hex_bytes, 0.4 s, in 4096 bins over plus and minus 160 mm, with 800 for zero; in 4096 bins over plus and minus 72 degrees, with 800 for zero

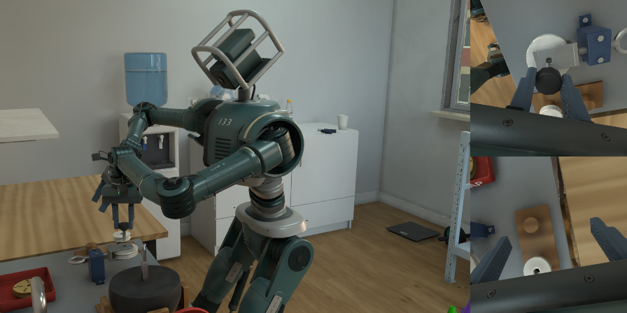R -448 519 1522, -48 84 -25, -46 0 89, 104. L -329 527 1352, -1 100 -2, -100 -1 -2, 32. Base. Camera 679, 0 23 97, 100 -1 0

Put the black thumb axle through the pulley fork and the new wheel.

8188457FF8008008000DF7FE7FE842806805800D04800800800
